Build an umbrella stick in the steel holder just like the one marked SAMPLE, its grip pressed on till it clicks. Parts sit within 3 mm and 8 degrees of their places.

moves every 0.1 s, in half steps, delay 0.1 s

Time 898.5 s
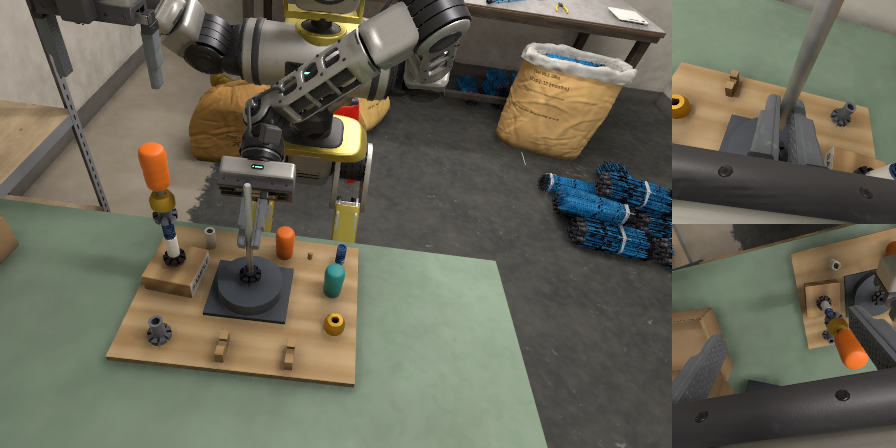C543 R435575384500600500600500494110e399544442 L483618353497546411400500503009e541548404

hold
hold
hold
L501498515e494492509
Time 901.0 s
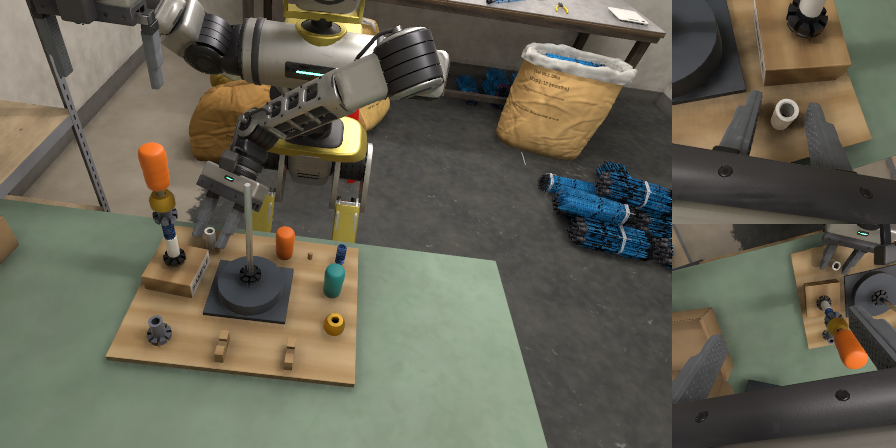C543 R435575384500600500600500494110e399544442 L461645377466568435411500546040e535563396

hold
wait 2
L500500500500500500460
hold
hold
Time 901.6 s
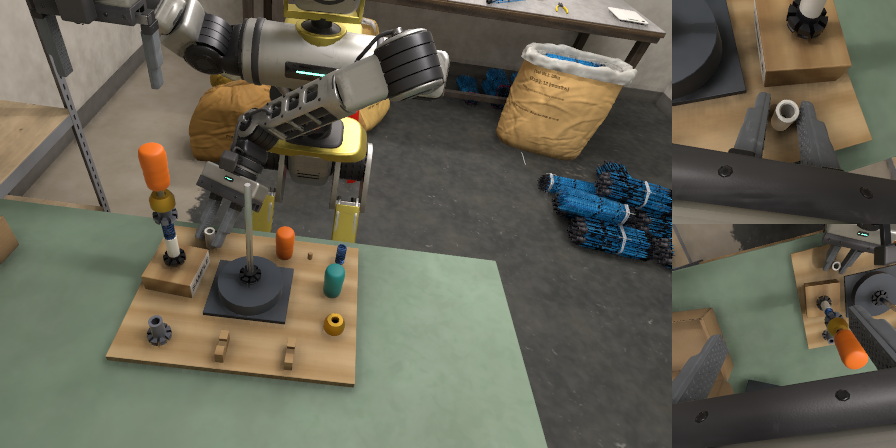C543 R435575384500600500600500494110e399544442 L461645377466568435412500547017e535564396

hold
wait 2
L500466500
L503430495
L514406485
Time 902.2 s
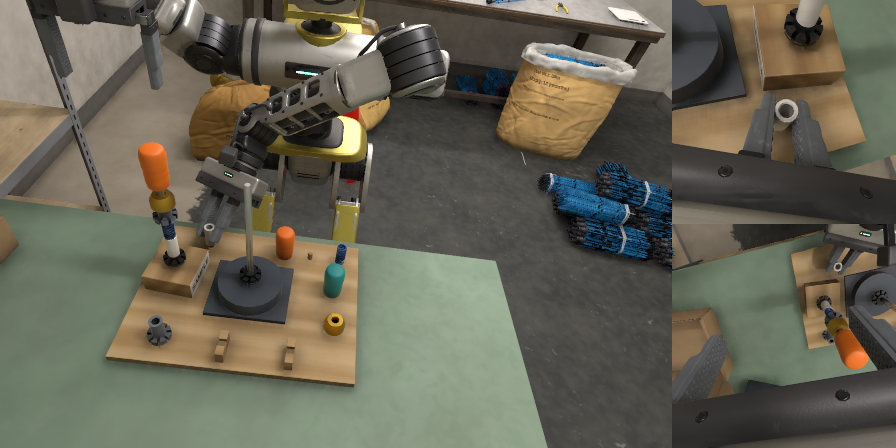C543 R434575384500600500600500494110e399544442 L461640377466568435412500547017e536562396

L520400476
L524396471
L524394469
L526394469
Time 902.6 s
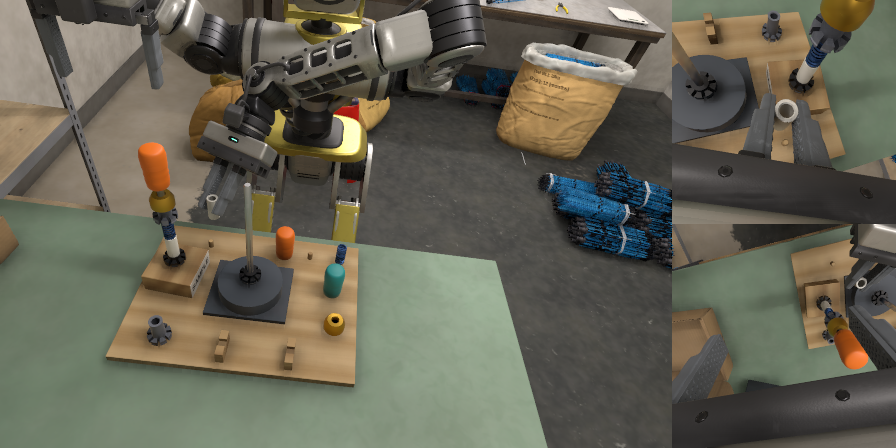C543 R435575384500600500600500494110e399544442 L466618372466568435412500547017e547551400

L526396469
L524396469e548472522
L526398469e542476521
R500500500 L534408461e544486513
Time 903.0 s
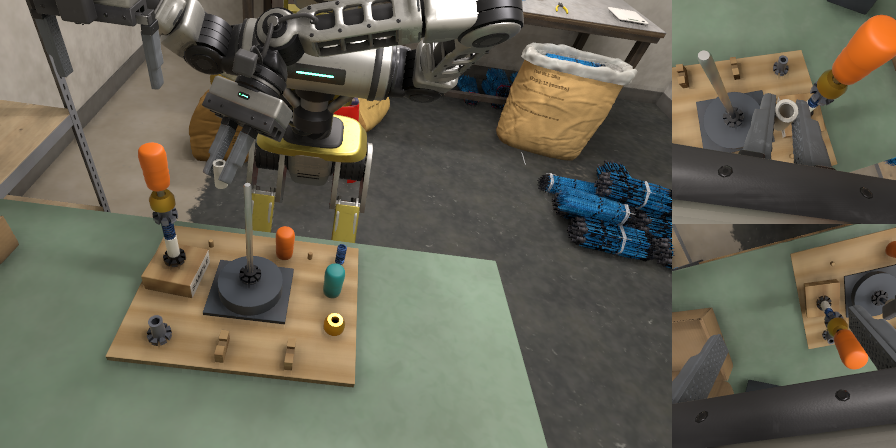C543 R435575384500600500600500494110e399544442 L471596366466568435412500547016e559544404

L541426448e544498505
L542460446
L539490452
L524504471
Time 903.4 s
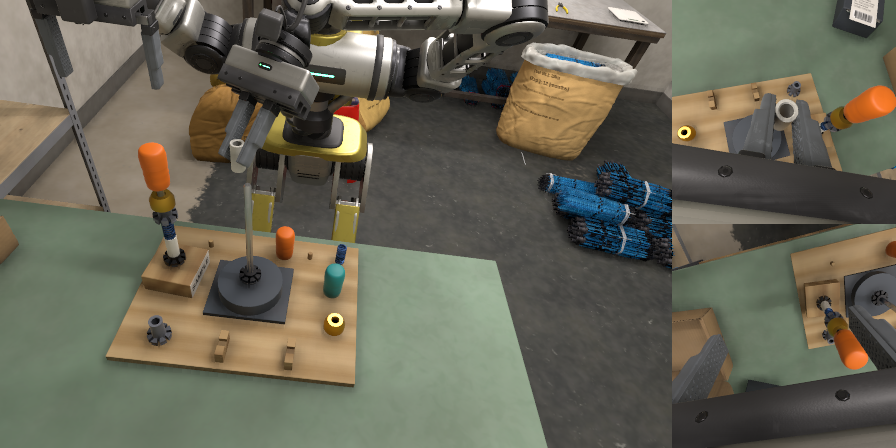C543 R435575384500600500600500494110e399544442 L480583356466568435412500547016e568543406

L509502490
hold
L500500500
L500502500
L500514500
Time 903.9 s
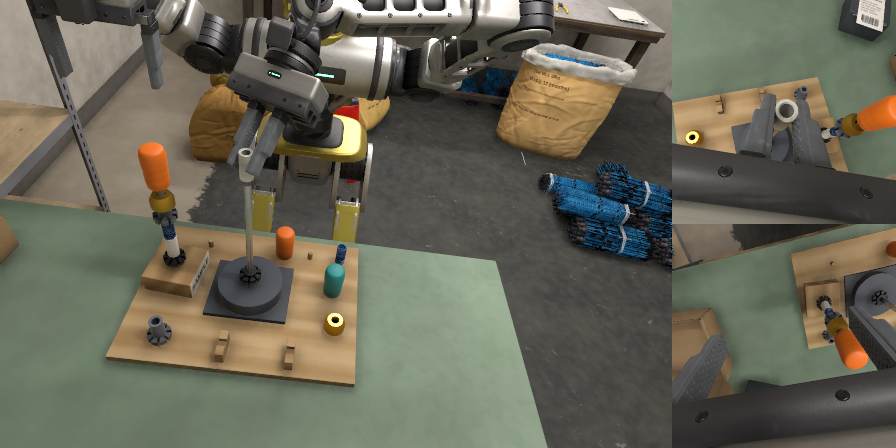C543 R435575384500600500600500494110e399544442 L482584353466568435411500546016e571545405

L501526502
L502534500
L500540500
L500560500e496512491
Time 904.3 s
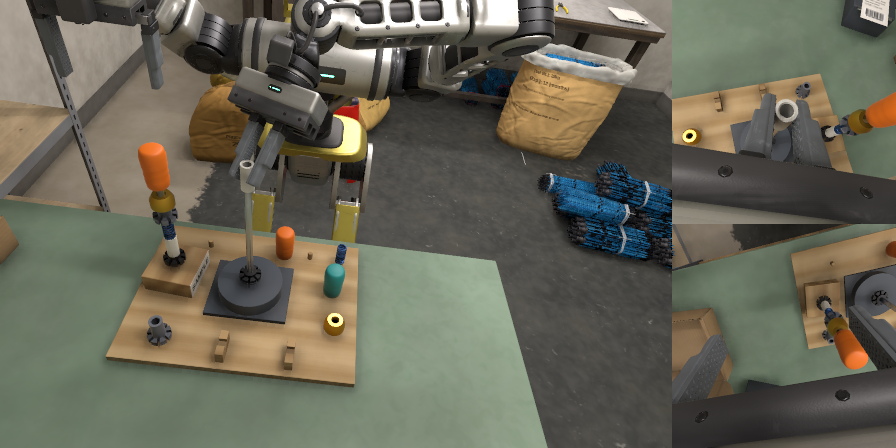C543 R435575384500600500600500494110e399544442 L482589353466568435411500546016e571546404

L500578502e493516486
L500586500e491524479
L500588500e489528477
L500590500e487532476
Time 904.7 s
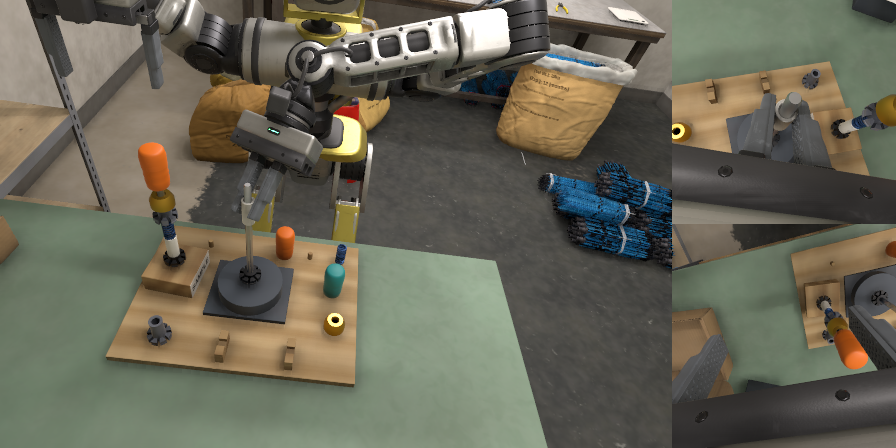C543 R435575384500600500600500494110e399544442 L482606353466568435411500546016e570550400

L500590500
L500584500
L500574500
L500556502
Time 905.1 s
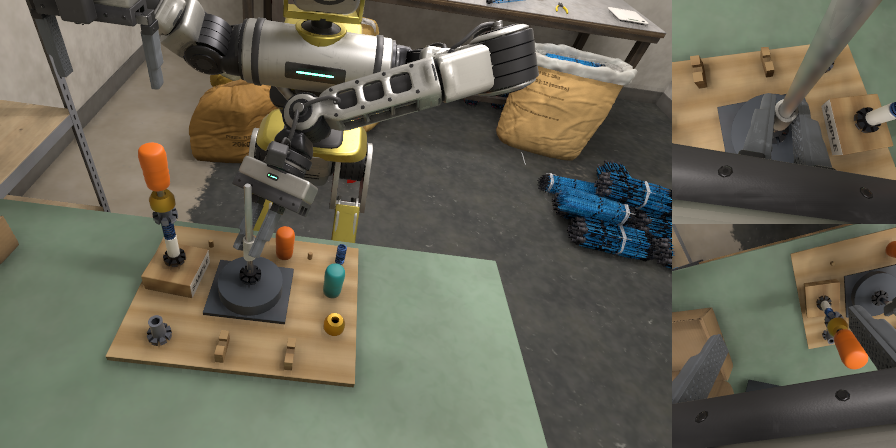C543 R435575384500600500600500494110e399544442 L482624353466568435411500546016e567557395

L501538502
L502520500
hold
hold
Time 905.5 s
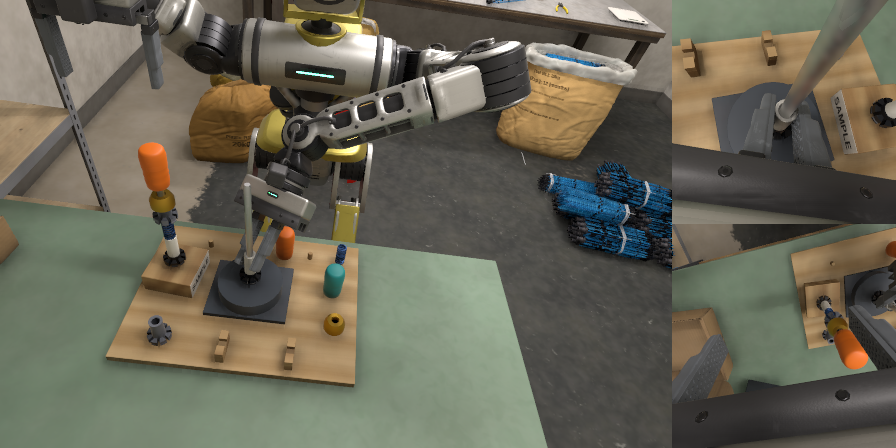C543 R435575384500600500600500494110e399544442 L482631354466568435411500547016e566562392

hold
L500502500502500500524
hold
hold
hold
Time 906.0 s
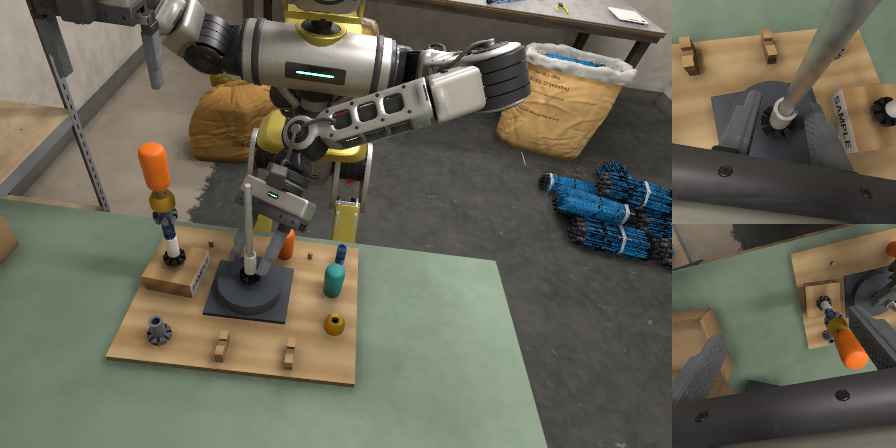C543 R435575384500600500600500494110e399544442 L482631354466568435412500547040e566563392

L509496515500498500500
L527488542
L551478562502488499500
L575472566505474497500
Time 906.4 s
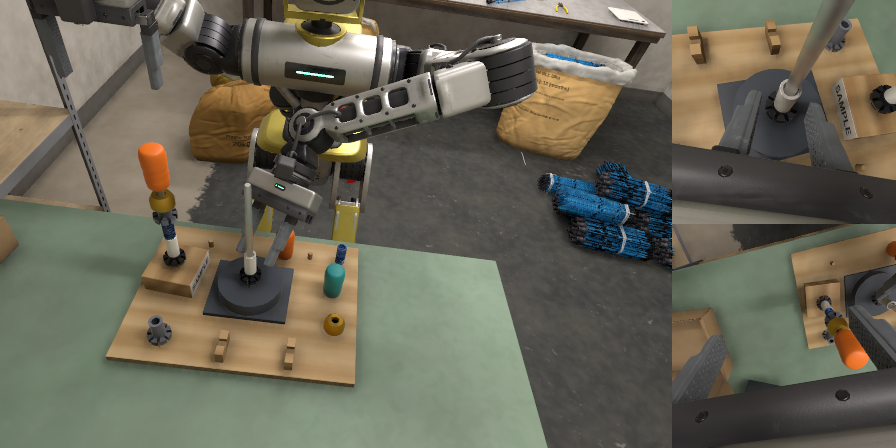C543 R435575384500600500600500494110e399544442 L486629359467568435411500545040e568561393

L590476563507462498500e527456531
L601488560509452496500
L604506554511448497500
L603526552511450498500
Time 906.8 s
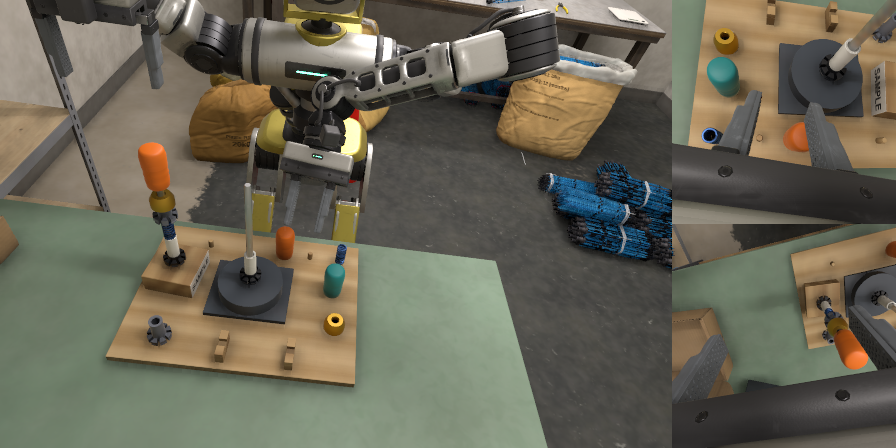C543 R435575384500600500600500494110e399544442 L502625371484572432403499522040e574553399

L584542537509456498500
L554552513507468498500
L527544498504480499500
L511522497
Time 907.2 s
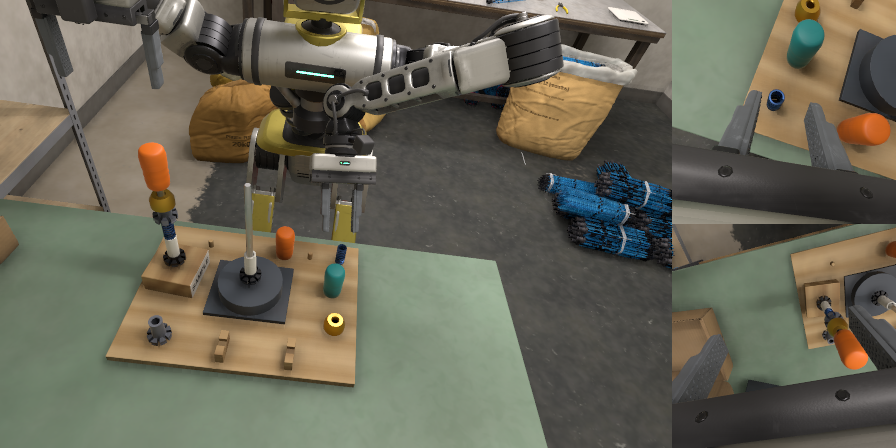C543 R435575384500600500600500494110e399544442 L520634379506576435400500490040e576555398

hold
hold
hold
L503518488
L503538478
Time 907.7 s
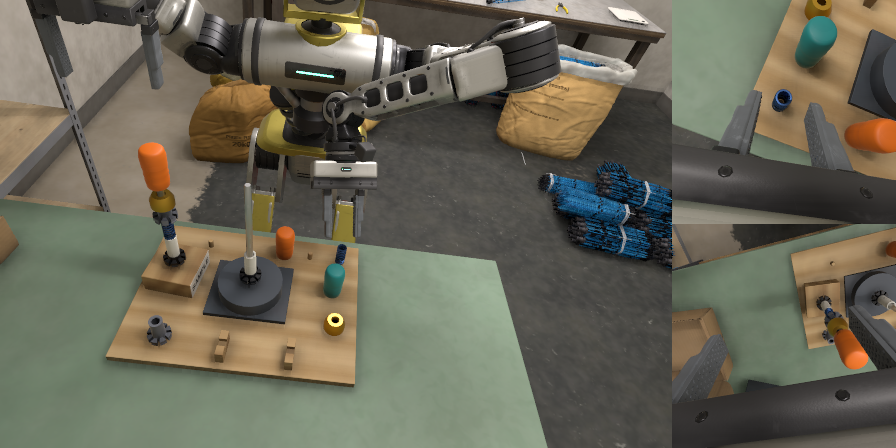C543 R435575384500600500600500494110e399544442 L520636379507576436401500488040e576556397

L504546476
L501538480
L500522490
hold
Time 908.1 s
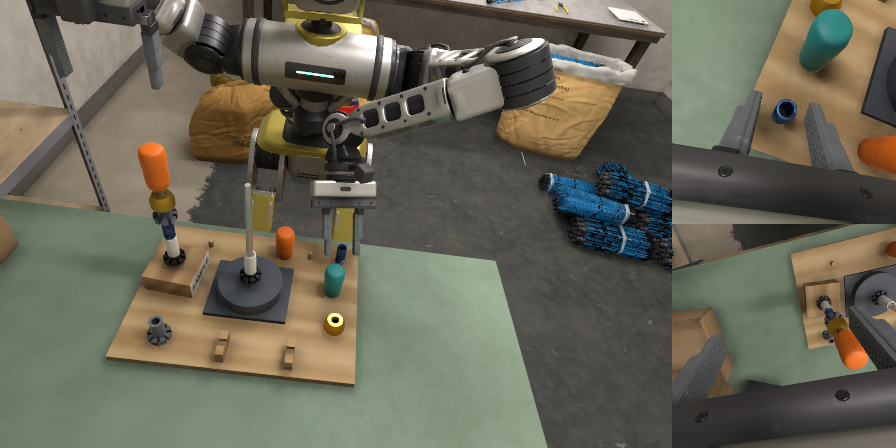C543 R435575384500600500600500494110e399544442 L521644374507576436401500488040e575562394

hold
hold
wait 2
L500500500500500498460
hold
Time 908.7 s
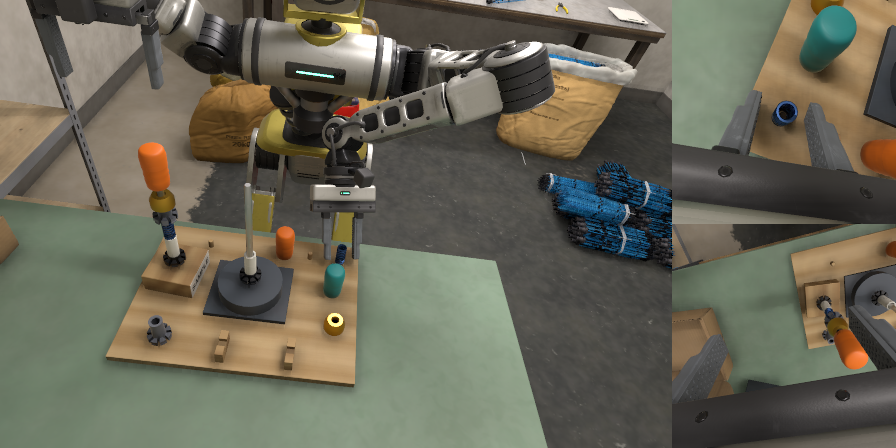C543 R435575384500600500600500494110e399544442 L521645374507576436401500488040e575562394

L500500500500500500500
hold
hold
hold
L499468498e507474514
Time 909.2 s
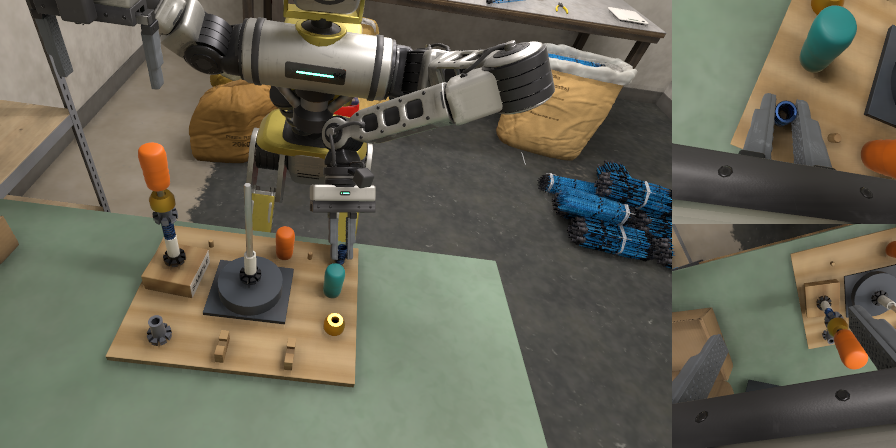C543 R435575384500600500600500494110e399544442 L521645374508576436401500488016e575562394

L493436496500502500500
L478416490500506500500
L465412481500510500500
L456410477500512500500
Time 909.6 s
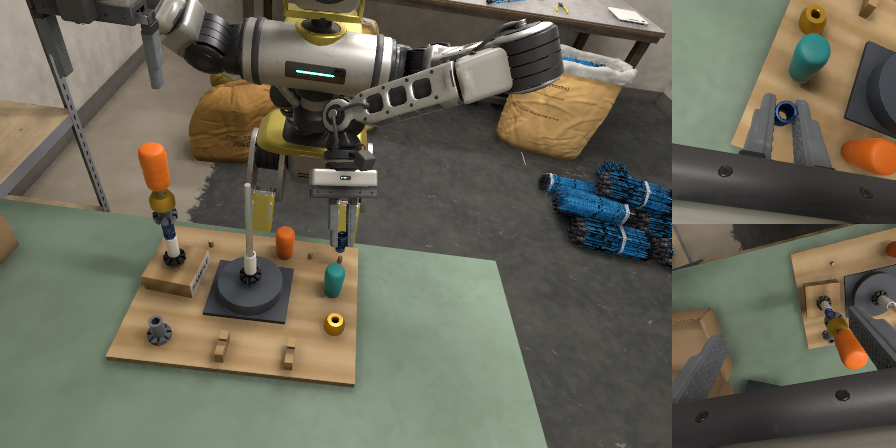C543 R435575384500600500600500494110e399544442 L519634373506576436400500490016e577555398

L454410476500512500500
L452410476500512500500
L452410476500512500500
L452410476500512500500e487476518
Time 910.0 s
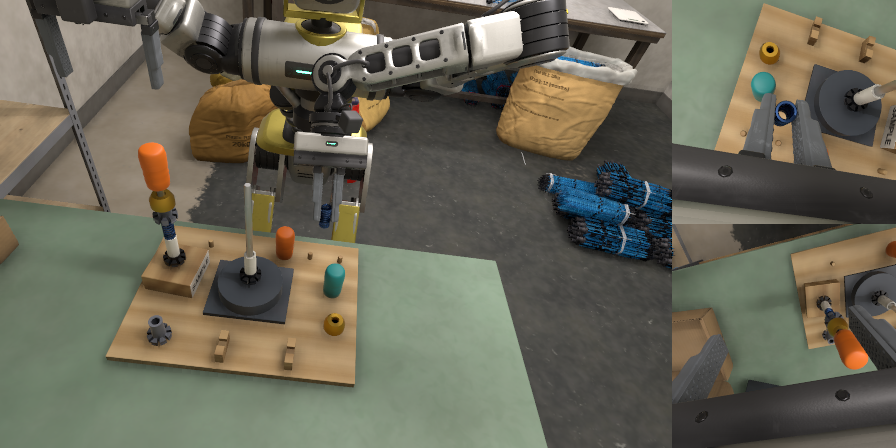C543 R435575384500600500600500494110e399544442 L510614368501577436400500499016e577549403

L452410476500514502500e484476517
L452410476498514501500
L452414476498512500500
L442428469500512500500
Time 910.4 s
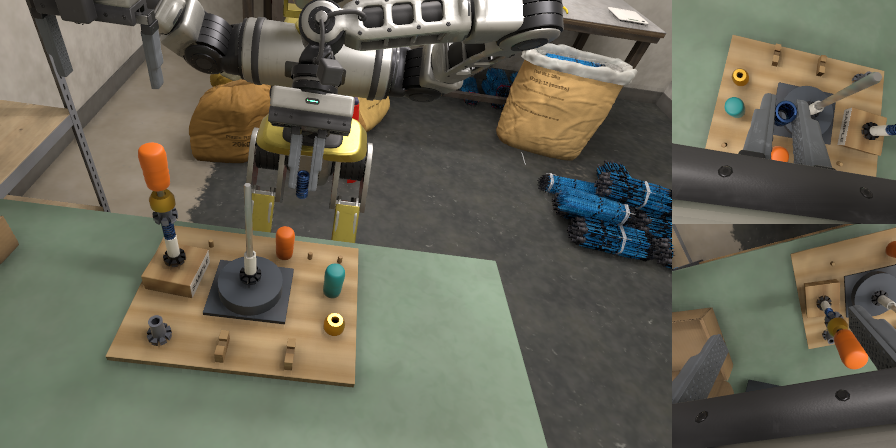C543 R435575384500600500600500494110e399544442 L500595362494576436400500508016e574544406

L430446464500512500500
L434474467500510500500
L447496475498506501500e454506493
L471504485498504501500e474504498
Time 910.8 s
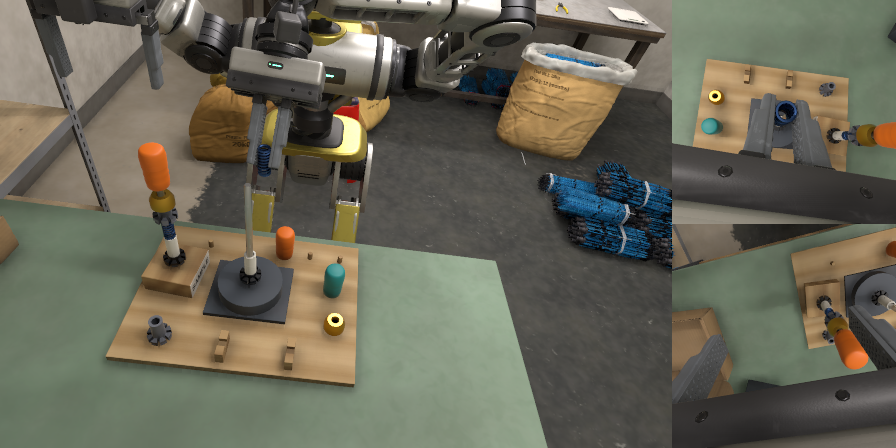C543 R435575384500600500600500494110e399544442 L486583356490577437401501517016e563544404

L491502494
hold
hold
L502514500
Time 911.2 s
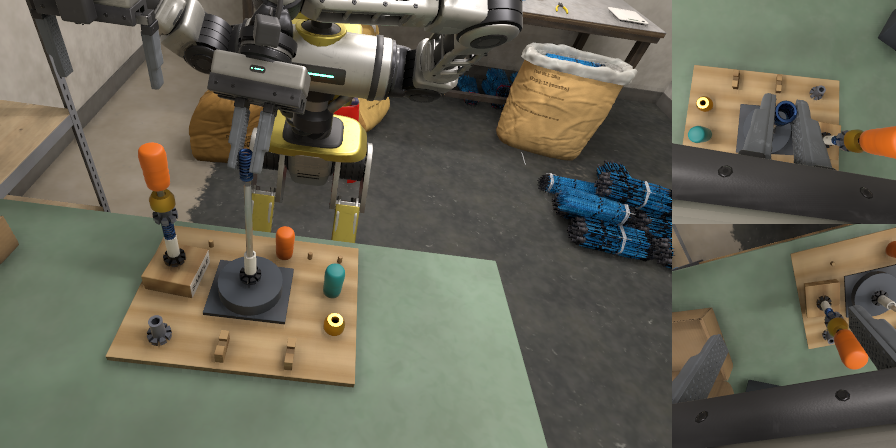C543 R435575384500600500600500494110e399544442 L483584353488576436402500518016e559544404

L502526500
L502534500
L500540500
L500558500
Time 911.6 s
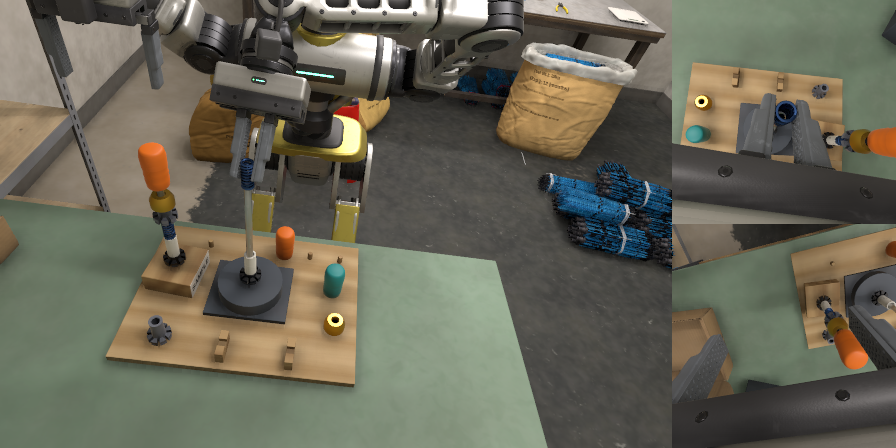C543 R435575384500600500600500494110e399544442 L483588354488576436402500518016e560546403

L500576500e498518485
L500588500e494520484
L500588502
L500584502
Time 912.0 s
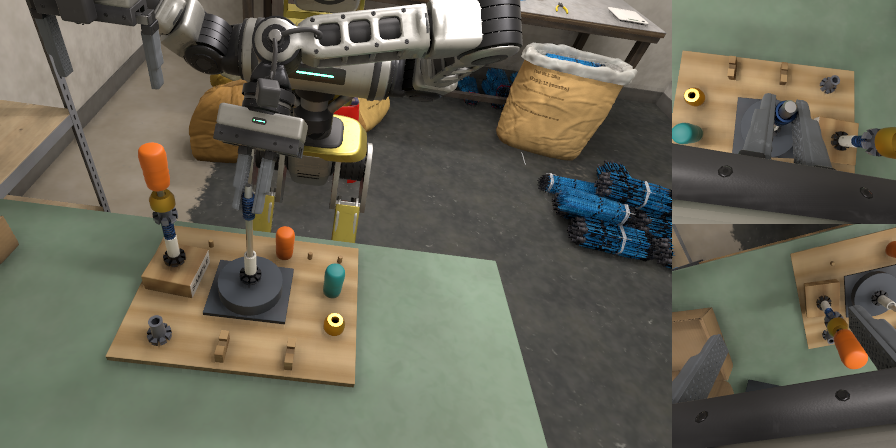C543 R435575384500600500600500494110e399544442 L483603353488576436402500518016e560550399

L500574500
L500556500
L502538500
L502518500
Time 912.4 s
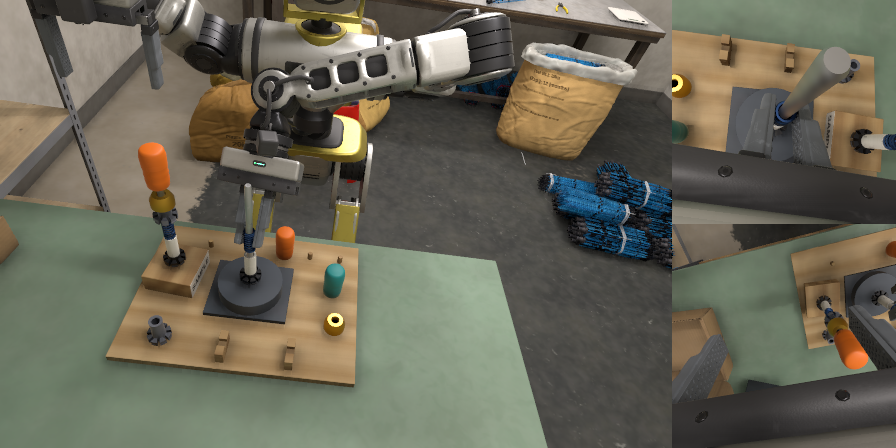C543 R435575384500600500600500494110e399544442 L483619353488576436402500518016e558556395

L500506500
hold
hold
hold
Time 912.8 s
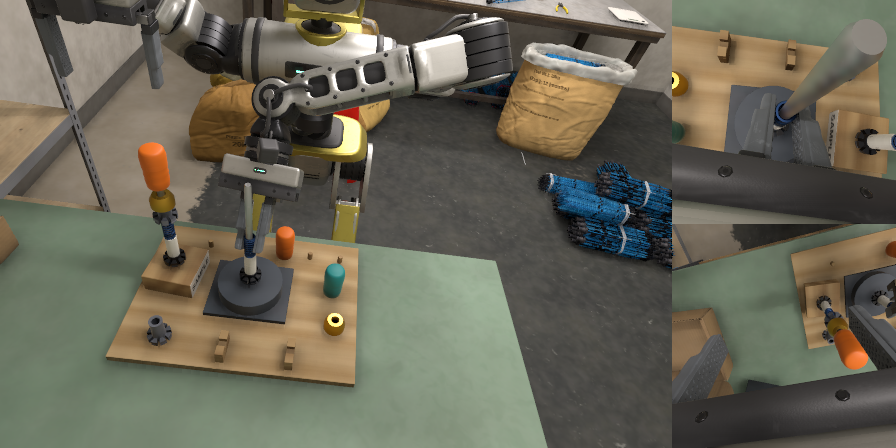C543 R435575384500600500600500494110e399544442 L483621354488576436402500518016e558556395

R497522479509520498460 L500504500502500500524
R494546455515540498460 L501502504
R492566438522554495460 L510496527e506484510
R491570434523560491470 L523486551e516472518
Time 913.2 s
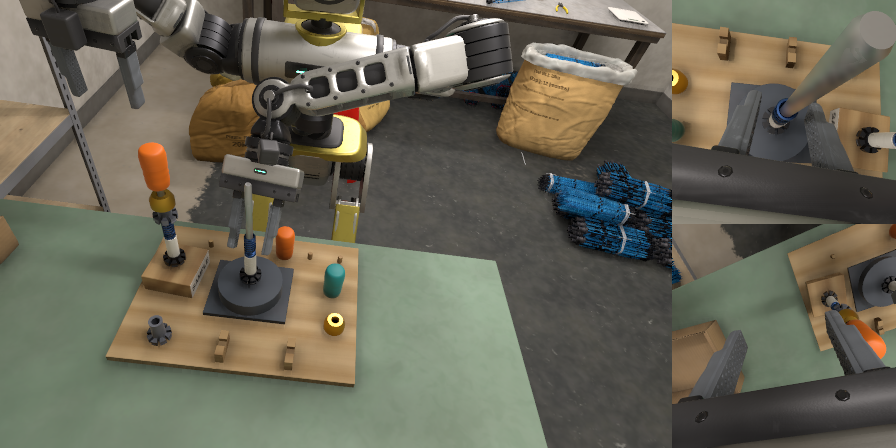C543 R434581378502600507597500475062e400545438 L483622354488577437402500518040e558557395

R494572433521562489500 L549480545
R498574432520564486500e512544433 L575482520
R505576429518566484500e507554436 L596482497
R511576431517566481500e502562441 L603482484
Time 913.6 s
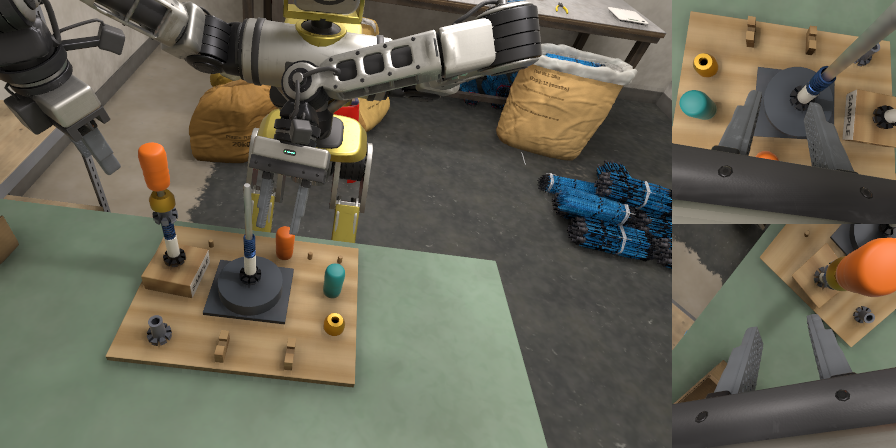C543 R433597364518596520575500434042e405551424 L495618362488576437402499518040e567552399

R519576431513566479500 L606480479
R527578430512566476500 L608480479
R536576430508566475500e493564471 L608480479
R539576431504568474500 L606482479
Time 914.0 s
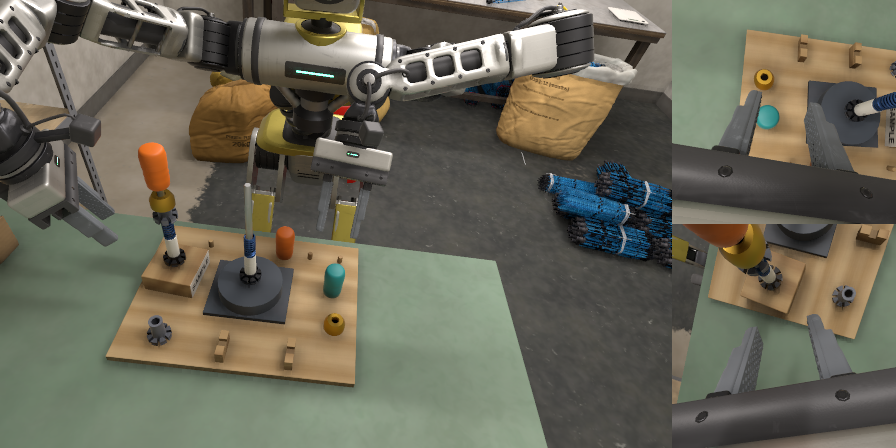C543 R438614349541590516535501406042e406564413 L518613358488576437402499519040e590553405

R539576433500568473500 L606482479e589528557
R540574438498564473500 L606480481
R536562455497552479500 L606480481
R527548474496538484500 L604482480
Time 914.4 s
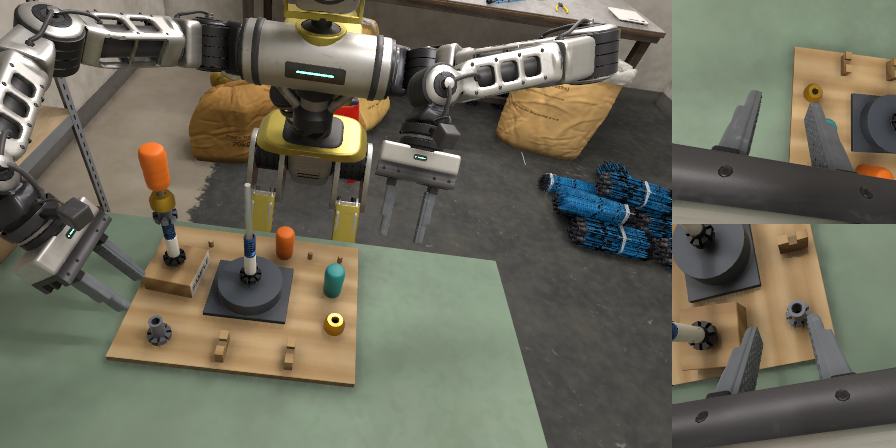C543 R446630336560580493488501401042e403576410 L541609354487576437402499519040e611560417

R517526490496522491500 L589484483
L565490487
L535494492
hold
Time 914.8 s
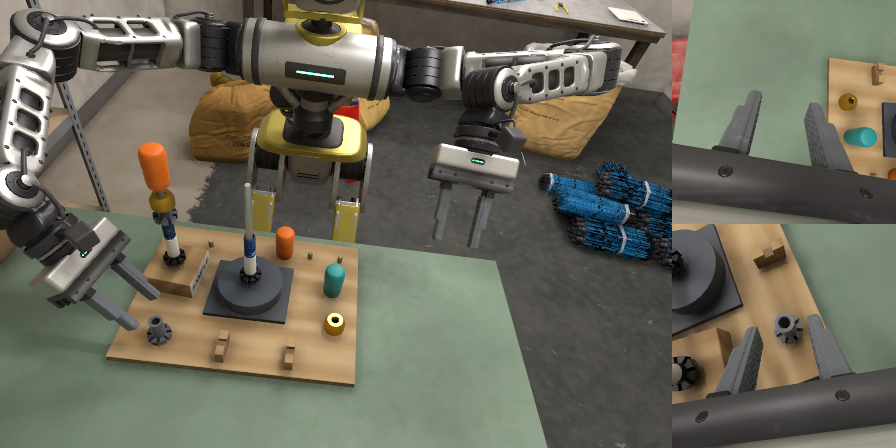C543 R449635334562576484474500403042e400579412 L557607351488577437402499518040e622569428

L502498500
L500500500
R502504499 L500500500
R509520496
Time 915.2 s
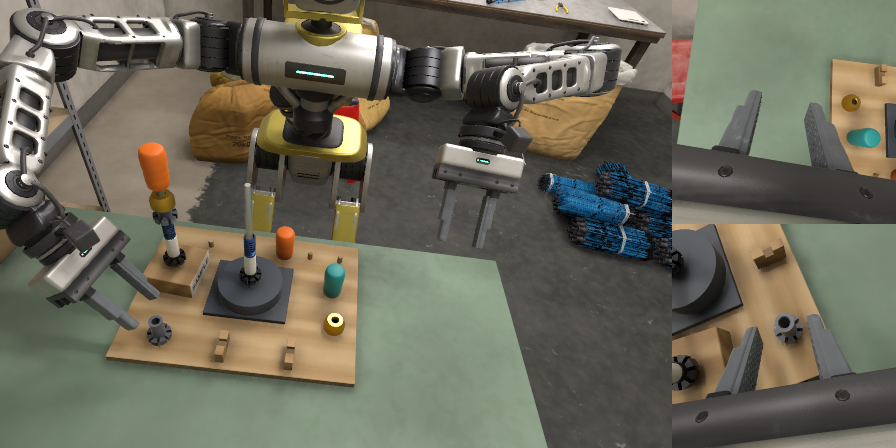C543 R449635334562576484475500403042e400579412 L558606351488577437402500518040e623570428

R520538495
R522544493
R520540495
R511524497
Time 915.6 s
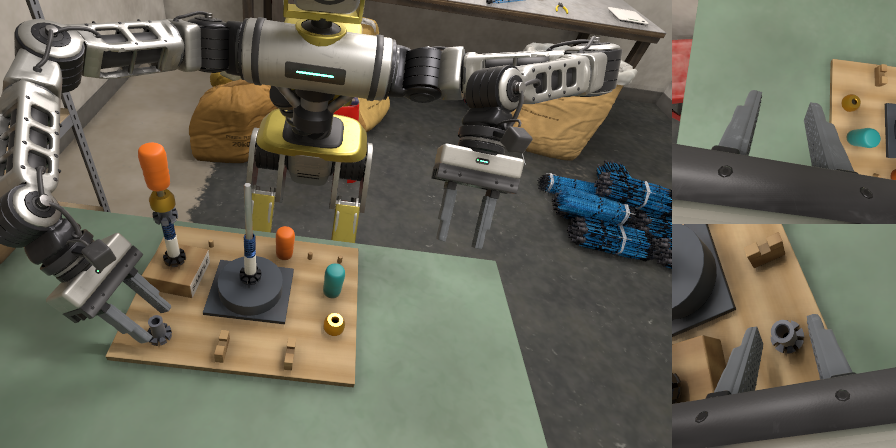C543 R453643333562576484475500403042e401582410 L558606351488577437402500518040e623570428

R504508499
hold
hold
R500500500500500500460
R500500500500500500460
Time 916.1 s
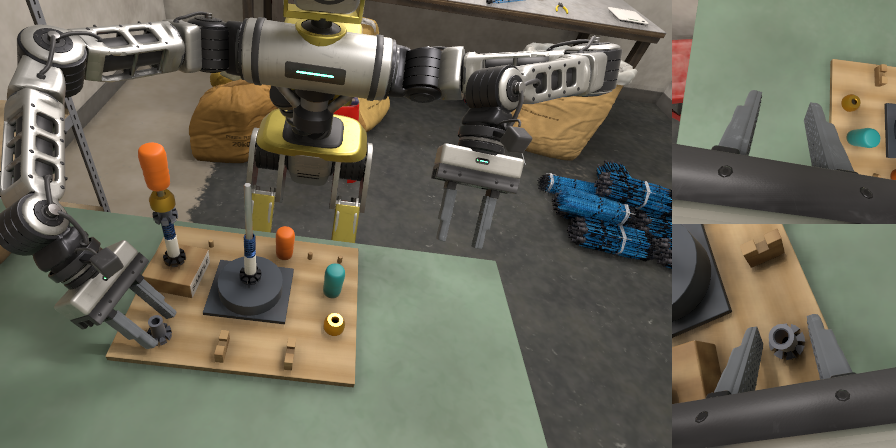C543 R454645332562576484475500403042e402583409 L558606351488577437402500518040e623570428

R500500500500500500472
hold
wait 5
R502466499e503476503
R509428498500504500500
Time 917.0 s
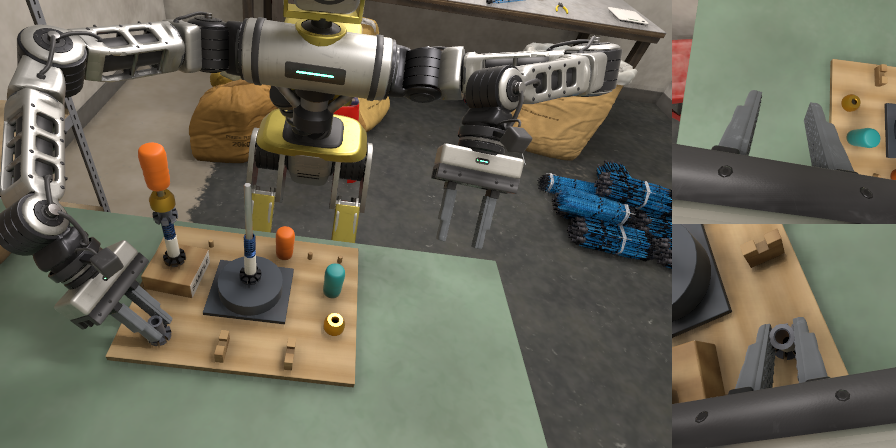C543 R454645332562576484475500403018e402583409 L558606351488577437402500518040e623570428

R525404492500514500500
R538404489500522500500
R547400485500526500500
R549398485500528500500
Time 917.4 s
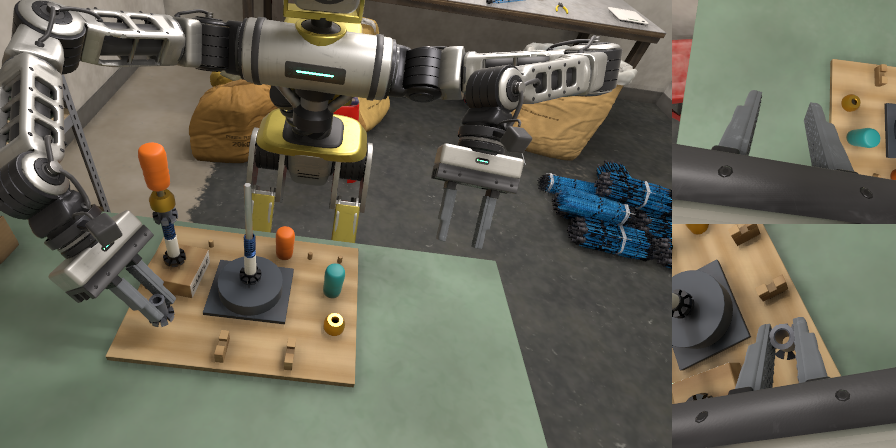C543 R459627331561576478466500406018e403573411 L558606351488577437402500518040e623569428

R549398485500528500500
R546400491500530500500
R544402505500534500500
R537404524500540500500e518434537
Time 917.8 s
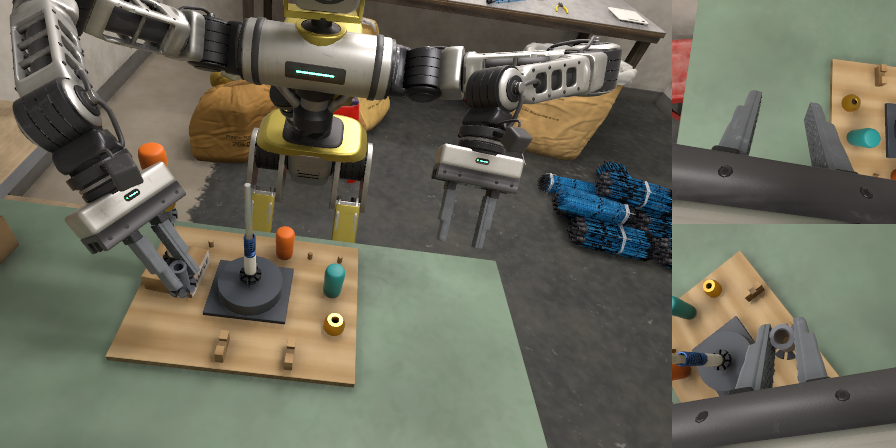C543 R469605328555577466447500415018e410559413 L558606351488577437402500518040e623569428

R527412548500546500500e503438554
R518424568500548500500e497436569
R523446584500548500500e503440571
R530466586502546499500e508452560
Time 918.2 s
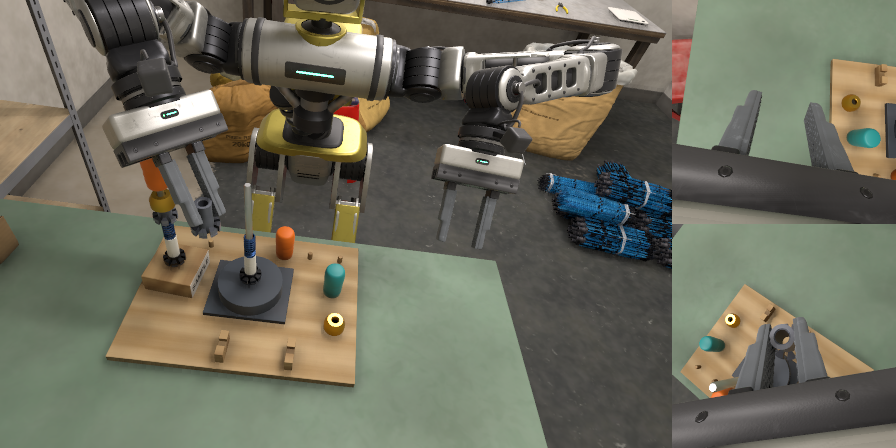C543 R475587337541576450423499436018e412545424 L558606351488577437402500518040e623570428

R538490571502536499500e512470534
R540506549500522498500e514484510
R525510525500510500500e509496498
hold
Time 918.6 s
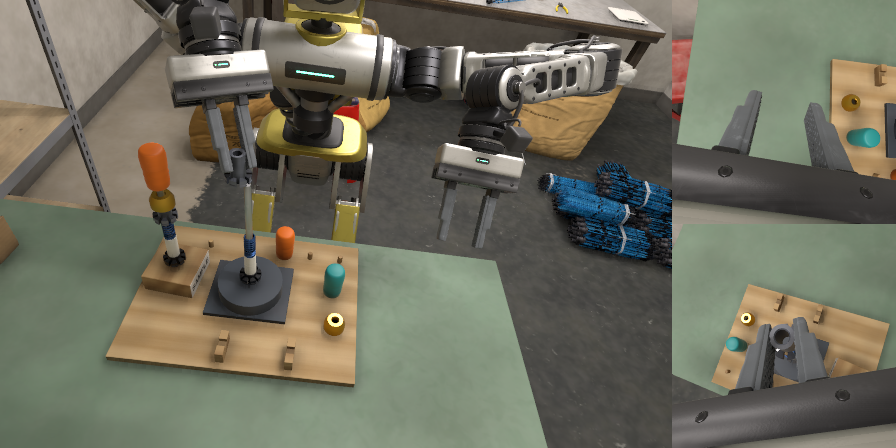C543 R483583353527576441409500458018e414537433 L558606351488576437402500518040e623570428

R502500500
R500500500502500499500
hold
hold
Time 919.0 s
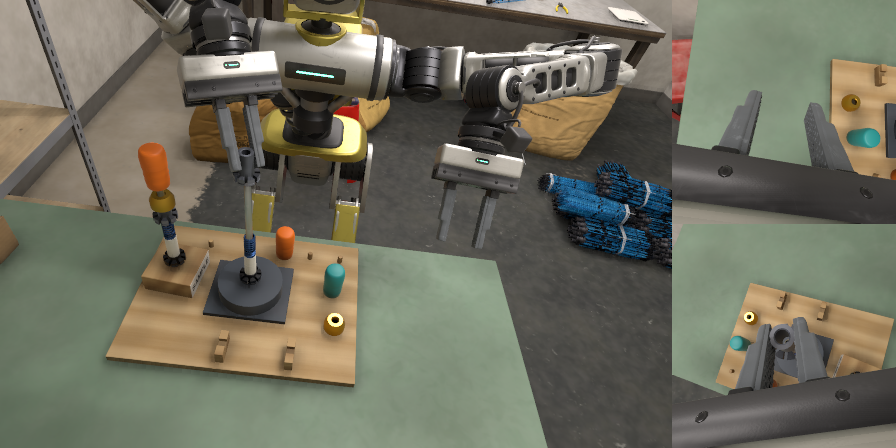C543 R484583354526576441409500459018e414538432 L558606351488577437402500518040e623570428

R500512498e496508493
R502526499e491516485
R502536500e491514485 Le500492502
R500538500
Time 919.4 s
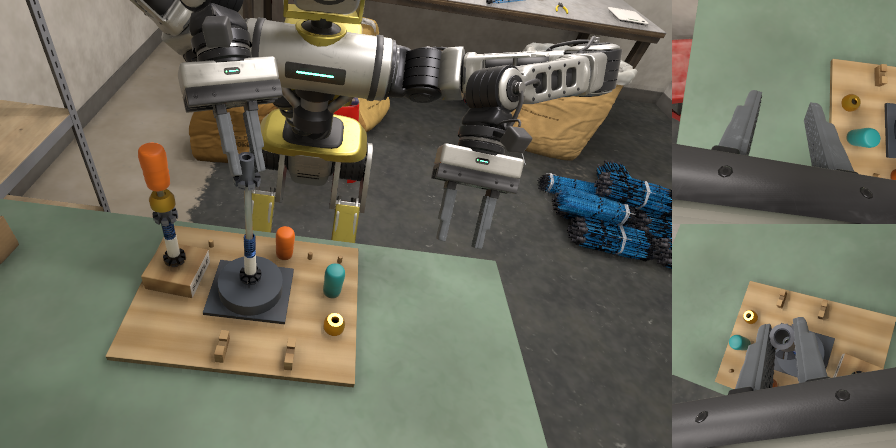C543 R484585354526577442409500459018e413539431 L558606351488577437402500518040e623570428

R500556500
R500574500
R500580500e496522476
R500574500e495526472
